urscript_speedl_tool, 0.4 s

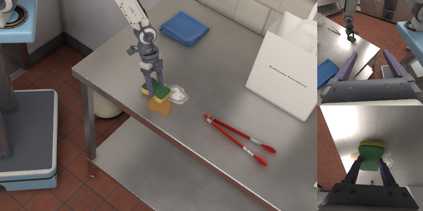R 101 1160 1000, 24 95 -19, 61 0 79, 47. L -135 890 1392, 5 48 -87, -99 -7 -9, 80. Camera 1195, 7 78 62, 100 -9 0

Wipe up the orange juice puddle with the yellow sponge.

speedl(in_tool([0.003, 0.000, 0.018, 0.00, 0.00, 0.00]), a=5) # right
rq_move(108) # right
speedl(in_tool([0.000, 0.000, 0.000, 0.00, 0.00, 0.00]), a=5) # left
rq_move(0) # left
